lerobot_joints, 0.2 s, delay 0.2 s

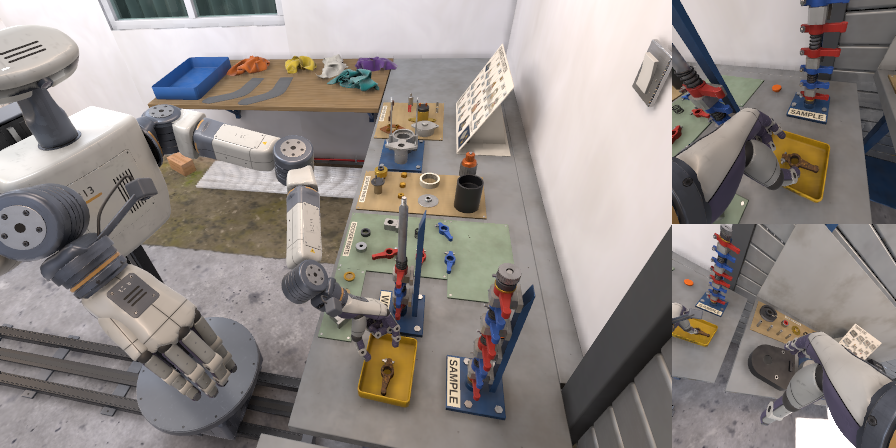R joints 121 47 -96 98 85 -81 51, 589 -211 403, 0 0 -100, 100 0 0, 96, tips 15 -12 123, 21 106 124, 4 106 125, -13 107 122, -28 104 102. L joints 79 16 -98 73 35 -73 136, 726 61 86, 40 -30 -87, -60 -80 0, 33, tips 15 -14 124, 15 -80 126, 6 -43 74, -10 -40 66, -22 -39 59. Torso joints 653. Camera 906 -331 833, -41 62 -67, 87 48 -9
{"right_j1.pos": 121.1, "right_j2.pos": 46.9, "right_j3.pos": -95.6, "right_j4.pos": 97.7, "right_j5.pos": 84.6, "right_j6.pos": -80.7, "right_j7.pos": 51.4, "right_grip.pos": 100, "right_thumb_x.pos": 15.0, "right_thumb_y.pos": -12.0, "right_thumb_z.pos": 123.1, "right_index_x.pos": 21.1, "right_index_y.pos": 105.6, "right_index_z.pos": 124.2, "right_middle_x.pos": 4.0, "right_middle_y.pos": 106.3, "right_middle_z.pos": 125.3, "right_ring_x.pos": -12.5, "right_ring_y.pos": 106.7, "right_ring_z.pos": 121.6, "right_little_x.pos": -28.1, "right_little_y.pos": 104.4, "right_little_z.pos": 102.2, "left_j1.pos": 79.5, "left_j2.pos": 15.8, "left_j3.pos": -98.3, "left_j4.pos": 73.0, "left_j5.pos": 35.2, "left_j6.pos": -72.6, "left_j7.pos": 136.0, "left_grip.pos": 34, "left_thumb_x.pos": 15.0, "left_thumb_y.pos": -13.8, "left_thumb_z.pos": 124.1, "left_index_x.pos": 14.8, "left_index_y.pos": -79.7, "left_index_z.pos": 125.5, "left_middle_x.pos": 6.0, "left_middle_y.pos": -43.3, "left_middle_z.pos": 73.8, "left_ring_x.pos": -9.9, "left_ring_y.pos": -40.0, "left_ring_z.pos": 66.0, "left_little_x.pos": -21.5, "left_little_y.pos": -38.9, "left_little_z.pos": 59.5, "t1.pos": 653.1}

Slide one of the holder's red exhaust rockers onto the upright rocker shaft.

{"right_j1.pos": 121.1, "right_j2.pos": 47.0, "right_j3.pos": -95.6, "right_j4.pos": 97.7, "right_j5.pos": 84.6, "right_j6.pos": -80.7, "right_j7.pos": 51.4, "right_grip.pos": 100, "right_thumb_x.pos": 14.9, "right_thumb_y.pos": -12.0, "right_thumb_z.pos": 123.1, "right_index_x.pos": 21.1, "right_index_y.pos": 105.6, "right_index_z.pos": 124.2, "right_middle_x.pos": 3.9, "right_middle_y.pos": 106.3, "right_middle_z.pos": 125.3, "right_ring_x.pos": -12.6, "right_ring_y.pos": 106.7, "right_ring_z.pos": 121.6, "right_little_x.pos": -28.2, "right_little_y.pos": 104.3, "right_little_z.pos": 102.2, "left_j1.pos": 81.5, "left_j2.pos": 31.8, "left_j3.pos": -99.5, "left_j4.pos": 102.2, "left_j5.pos": 32.4, "left_j6.pos": -74.5, "left_j7.pos": 135.5, "left_grip.pos": 34, "left_thumb_x.pos": 15.1, "left_thumb_y.pos": -13.6, "left_thumb_z.pos": 124.0, "left_index_x.pos": 14.8, "left_index_y.pos": -80.6, "left_index_z.pos": 125.8, "left_middle_x.pos": 6.2, "left_middle_y.pos": -43.8, "left_middle_z.pos": 73.6, "left_ring_x.pos": -9.9, "left_ring_y.pos": -40.0, "left_ring_z.pos": 65.8, "left_little_x.pos": -21.2, "left_little_y.pos": -39.0, "left_little_z.pos": 59.3, "t1.pos": 653.8}
